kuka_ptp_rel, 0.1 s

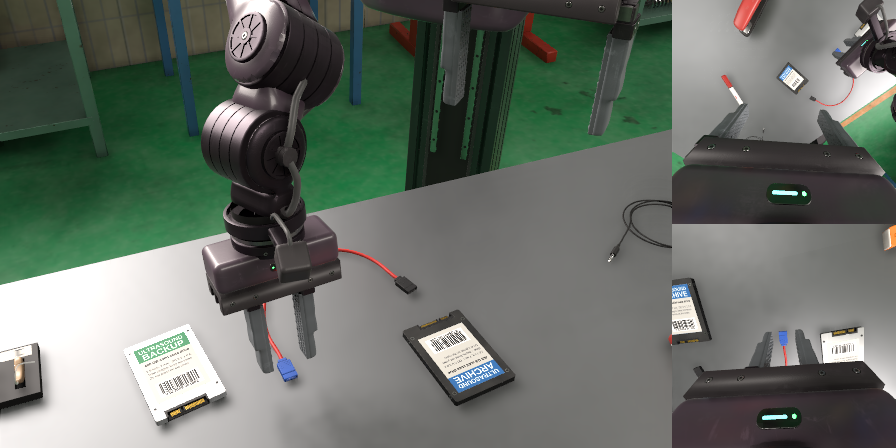R joints 103 -9 -131 47 -50 35 -71, 653 40 42, 14 16 -98, 76 -65 0, 32. L joints 146 18 -138 81 -77 50 131, 548 201 293, 6 5 -100, -8 -100 -5, 101. Torso joints 632. Camera 1036 267 560, -70 -32 -64, -41 91 0

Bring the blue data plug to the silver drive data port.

R: PTP_REL {A1 -0.83, A2 -0.51, A3 -0.52, A4 -1.02, A5 0.21, A6 0.32, A7 -0.21}
L: PTP_REL {A1 0.20, A2 0.88, A3 2.25, A4 4.74, A5 1.63, A6 -5.40, A7 1.43}
L: GRIP(68.0)
